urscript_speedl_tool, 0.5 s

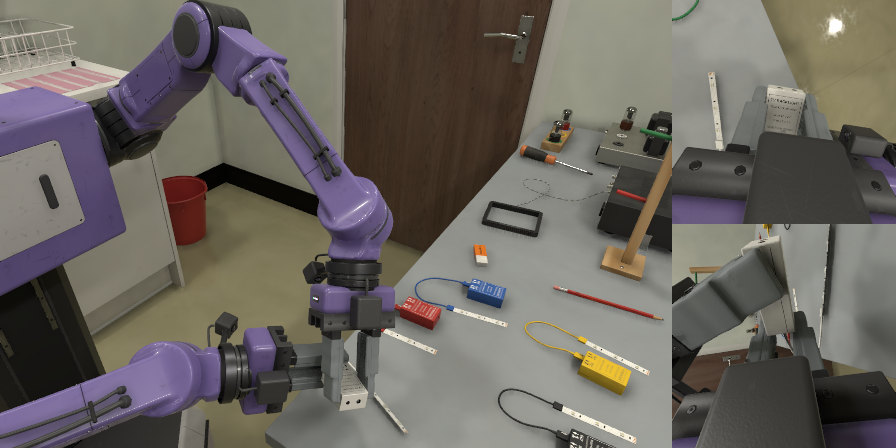R 1 487 412, 91 26 32, -17 94 -29, 20. L 19 466 359, -3 82 -57, -91 -26 -32, 34. Camera 558, 0 54 84, 100 -1 0

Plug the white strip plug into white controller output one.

speedl(in_tool([-0.001, 0.000, -0.148, 0.00, 0.00, 0.00]), a=5) # right
rq_move(201) # right
speedl(in_tool([-0.004, -0.003, 0.007, 0.09, -0.05, 0.00]), a=5) # left
rq_move(255) # left
